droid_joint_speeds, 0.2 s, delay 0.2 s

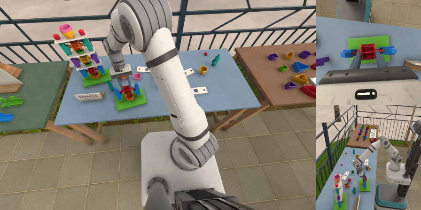R joints -34 36 96 8 70 16, 446 301 137, -37 -9 -92, -23 97 0, 39. Torso joints 410. Base. Camera -11 145 704, 49 -4 -87, -8 -100 0

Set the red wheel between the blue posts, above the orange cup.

[0.00, 0.08, 0.02, 0.01, -0.10, -0.02, 0.72, 0.000, 0.000, 0.000, 0.00]
